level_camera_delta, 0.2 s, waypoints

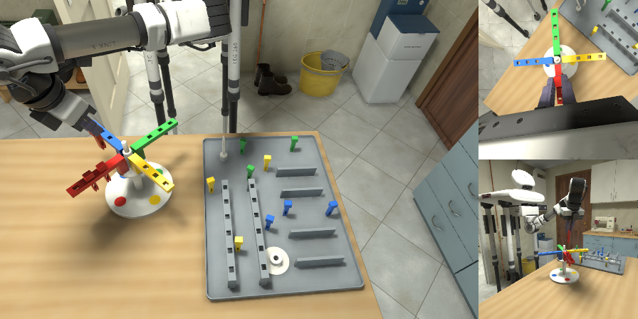R -274 457 441, 19 93 32, 85 0 -52, 14. Base. Camera 761, 4 78 63, 100 -5 0

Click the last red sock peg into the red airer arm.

R441536445499516500486 B500500500
